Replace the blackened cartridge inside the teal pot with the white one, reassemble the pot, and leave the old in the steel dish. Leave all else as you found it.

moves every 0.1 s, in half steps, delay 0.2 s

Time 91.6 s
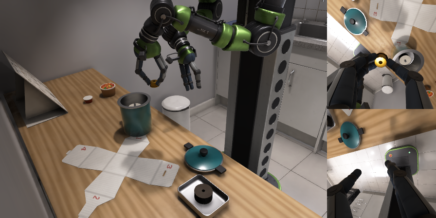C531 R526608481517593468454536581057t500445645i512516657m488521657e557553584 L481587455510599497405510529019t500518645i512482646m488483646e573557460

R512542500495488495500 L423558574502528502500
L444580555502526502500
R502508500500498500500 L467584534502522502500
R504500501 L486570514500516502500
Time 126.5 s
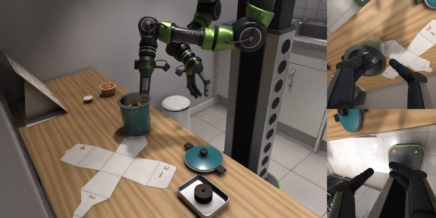C531 R532618481525591466446542573034t500474645i512525647m488525647e556554582 L477605458480598499513501401034t500526646i512475647m488475646e572557466

L555508453509424525500
L555508453510424528500
L553510453515426526500
L553510453516428527500
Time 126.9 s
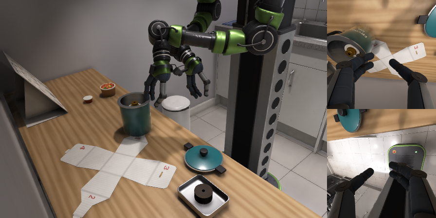C531 R532618481525591466446542573034t500474645i512525647m488525647e556554582 L486606450466594491556512418034t500526646i512475647m488475646e581559464

L553510453518428527500
L553508455520430527500
L553508455523430525500
R500500498 L553508453525432524500
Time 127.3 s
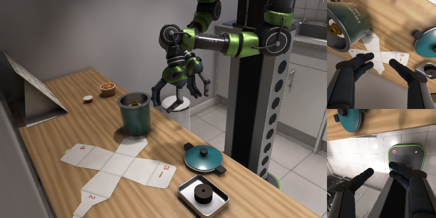C531 R532618481525591466446542573034t500474645i512525647m488525647e556554582 L495608441457589484582531451034t500526646i512475647m488475646e591561462

R496504487 L553510453528434520500
R488508472 L551510453530436518500
R475518444 L551508453532436517500
R465526418 L551508453534438517500
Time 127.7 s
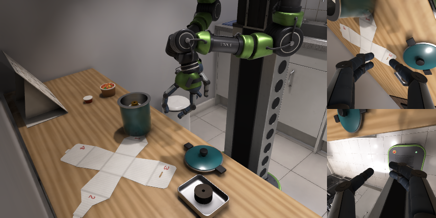C531 R531619479525591466446542573034t500474645i512525647m488525647e554555580 L504610433453586479588547494034t500526646i512475647m488475646e599561462

R454532397 L551508451536440517500
R451534388 L551510451536440519500
R448536384 L551510451536442519500
R449534386500502502500 L553510453536442519500
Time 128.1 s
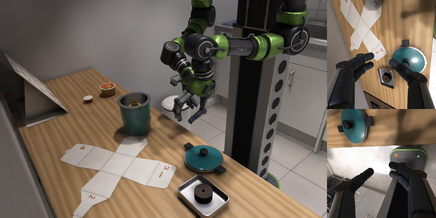C531 R524624463526591466446542573034t500474645i512525647m488525647e544560566 L513611424451585480577553536034t500526646i512475647m488475646e605561465

R451532390 L551508453536444519500
R454530399 L553508455538444519500
R465524420 L551508455538446517500
R475516446 L551508455540446518500
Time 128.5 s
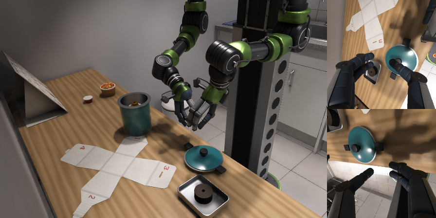C531 R515630443525591466447542573034t500474645i512525647m488525647e532561546 L522613415448584481552548571034t500526646i512475647m488475646e607561469

R488508472 L551510455540446518500
L551514455542446518500
L549524456544446516500
L544532460549446511500
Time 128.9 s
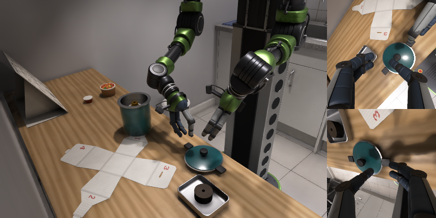C531 R511633435525591466447542573034t500474645i512525647m488525647e528560538 L531615407445582485519530593034t500526646i512475647m488475646e606560471

L535542465564442491500
L527550467583440473500
L518556474590440462500
L510556483587442458500
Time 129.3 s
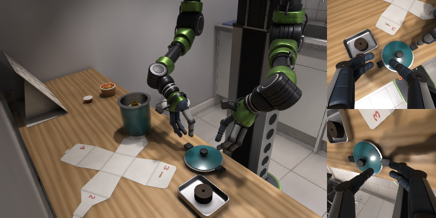C531 R512633435524591466447542573034t500474645i512525647m488525647e528560538 L537622400450587498484494599034t500526646i512475647m488475646e600561463

L505546493573454456500
L500532498556470459500
L500518500534484472500
L500506502514494486500
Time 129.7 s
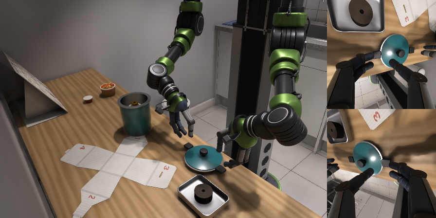C531 R511633435524591466447542573034t500474645i512525647m488525647e528560538 L539631398470591529451459577034t500526646i512475647m488475646e593559445

hold
L501498504
hold
hold
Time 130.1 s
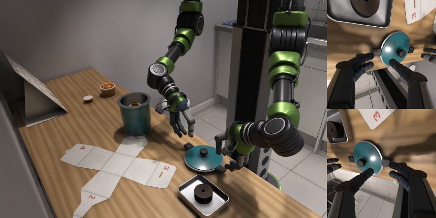C531 R512633435524591466447542573034t500474645i512525647m488525647e528560538 L539632398475591534446458573034t500526646i512475647m488475646e592558442

hold
R499498504 L500500502
L499502504
R499498504
hold
L500498502
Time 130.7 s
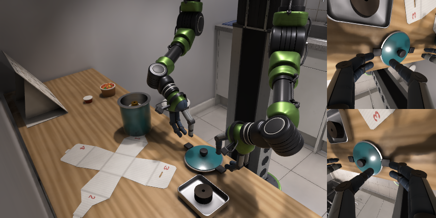C531 R511633435524591466447542573034t500474645i512525647m488525647e528560538 L539633399475591534446458573034t500526646i512475647m488475646e592558442

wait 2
R502508502 L499506504
R504518503 L497516504500502500500
R504536503498502500500 L495534503
R506548501 L494546503500504500500
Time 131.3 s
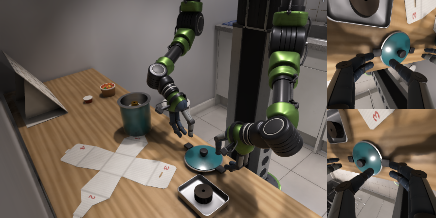C531 R512634435525591466447542573034t500474645i512525647m488525647e528560538 L539634399475591534447458573034t500526646i512475647m488475646e592558442

R504546501 L495544503500502500500
R504534501 L497534504
R505518497 L497518508
R509506493500500500500 L494506513
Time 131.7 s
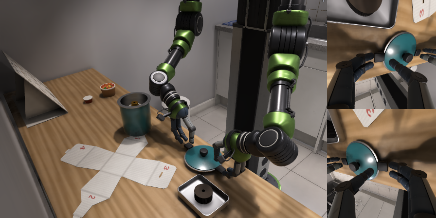C531 R512642435524591465447543574034t500474645i512525647m488525647e526559535 L538642399475590535448457574034t500526646i512475647m488475646e589557437

R509500491 L492500515
R509498493 L492498513
hold
hold
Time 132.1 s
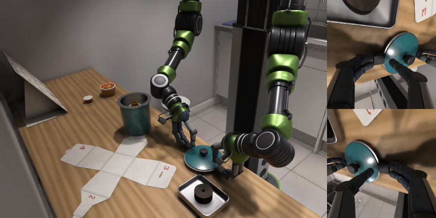C531 R513643433524591465447542574035t500474645i512526647m488526647e526559533 L536643401475591534447458574035t500526646i512474647m488474646e589557438

R502500498
Rm500498500 Li500503500m500503500
Ri500497499
R502496500m500497499 L499498506i500504500m500504500
R502484500i500496499 L499486506
R502466500m500496499 L499468508i500505499m500505500
